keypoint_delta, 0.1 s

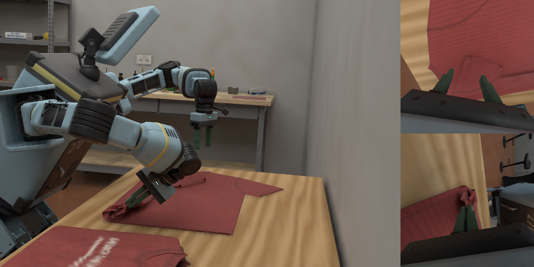R -176 441 1418, -73 67 13, -66 -74 12, 3. L 27 349 1872, 1 100 0, -59 1 -81, 60. Base. Camera 492, 1 16 99, 100 -5 0

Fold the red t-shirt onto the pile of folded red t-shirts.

R512503497498496501504503500 L500500500
